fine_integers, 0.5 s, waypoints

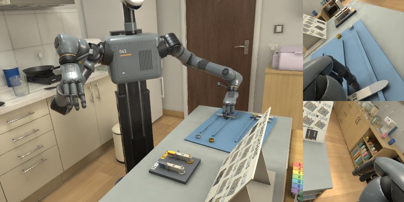R 480 -301 325, 0 1 -100, 100 0 0, 96, tips 17 -13 122, 29 106 123, 6 107 125, -18 107 121. L 255 474 24, 0 0 -100, -73 69 0, 14, tips 17 -26 123, 25 -67 125, 6 -44 75, -13 -40 66. Base. Camera 1334 -259 596, -91 24 -34, 28 96 -7
47963,-30136,32455,-22184,-22174,-34,9600,1688,-1272,12193,2906,10597,12349,560,10701,12461,-1797,10681,12108,25481,47385,2444,-12411,28832,-4,1361,1664,-2561,12347,2536,-6725,12476,560,-4418,7510,-1312,-4036,6637,0,0,0

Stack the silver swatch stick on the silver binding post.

47921,-30142,32413,-22213,-22213,3,9600,1682,-1267,12195,2905,10594,12351,560,10697,12462,-1797,10676,12109,25487,47376,2439,-12432,28843,-67,308,1663,-3189,12356,2405,-5907,12482,560,-4420,7521,-1316,-4034,6647,1,18,-12
